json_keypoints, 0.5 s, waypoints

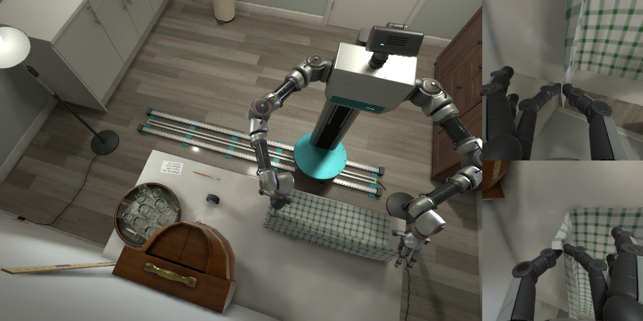R 758 -253 977, 38 0 -92, -92 0 -38, 0, tips 0 -9 145, 23 77 145, 0 7 148, -23 78 145. L 755 337 980, 39 0 -92, -92 1 -39, 0, tips 0 8 146, 23 -77 145, 0 -7 148, -23 -78 145. Base. Camera 1069 -283 2272, -37 -15 -92, -31 95 -3
{"right": {"points": [712.3, -253.2, 1088.0, 767.6, -252.9, 981.0, 749.1, -252.9, 973.3], "thumb": [0.0, -9.0, 145.4], "index": [23.0, 77.5, 145.4], "middle": [0.0, 7.2, 147.7], "ring": [-23.0, 77.5, 145.4]}, "left": {"points": [708.4, 336.7, 1090.7, 745.5, 336.8, 976.2, 764.0, 336.7, 983.9], "thumb": [0.0, 8.2, 145.6], "index": [23.0, -77.4, 145.0], "middle": [0.0, -6.5, 147.6], "ring": [-23.0, -77.7, 145.0]}, "base": [0.0, 0.0, 0.000]}

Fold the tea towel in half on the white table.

{"right": {"points": [647.0, -252.2, 1051.4, 706.7, -252.0, 946.8, 688.6, -252.0, 938.4], "thumb": [0.0, 19.0, 128.8], "index": [23.0, 77.4, 145.5], "middle": [0.0, -34.2, 117.9], "ring": [-23.0, 77.4, 145.4]}, "left": {"points": [631.4, 340.1, 1059.4, 673.1, 340.0, 946.4, 691.2, 339.9, 954.9], "thumb": [0.0, -20.1, 128.3], "index": [23.0, -78.0, 144.9], "middle": [0.0, 33.8, 117.2], "ring": [-23.0, -78.4, 145.0]}, "base": [0.0, 0.2, 0.000]}
